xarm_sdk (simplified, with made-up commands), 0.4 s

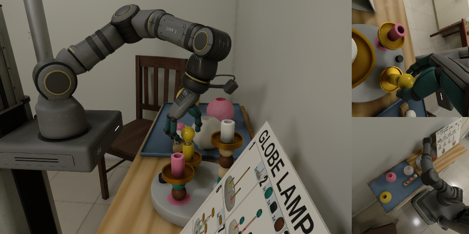R 434 -92 137, 17 32 -93, -86 -42 -30, 39, tips 13 13 105, 17 64 105, 3 65 105. Base. Camera 479 -659 410, -12 92 -38, 99 12 -3
arm.set_servo_cartesian([434.0, -91.8, 136.7, -162.2, 11.8, -59.9])
arm.set_gripper_position(413)
arm.move_thumb(13.0, 12.6, 104.6)
arm.move_index(17.5, 64.1, 105.3)
arm.move_middle(3.2, 64.6, 105.3)
base.move(0.0, 0.0, 0.0)

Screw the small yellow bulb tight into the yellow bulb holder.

arm.set_servo_cartesian([436.9, -90.5, 137.7, -159.9, 7.7, -10.5])
arm.set_gripper_position(466)
arm.move_thumb(13.1, 11.2, 104.5)
arm.move_index(17.4, 67.5, 105.3)
arm.move_middle(3.2, 67.6, 105.2)
base.move(0.0, -0.1, 0.0)
